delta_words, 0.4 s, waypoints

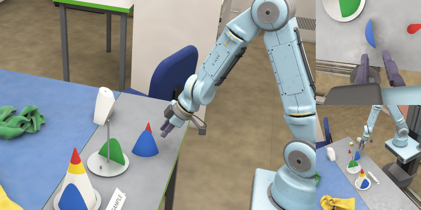R 75 806 1119, -50 87 -1, -2 0 100, 26. Camera 1722, 4 53 85, 100 -7 0

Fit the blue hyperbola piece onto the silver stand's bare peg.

R left 45 down 35 away 4 tipaway 0
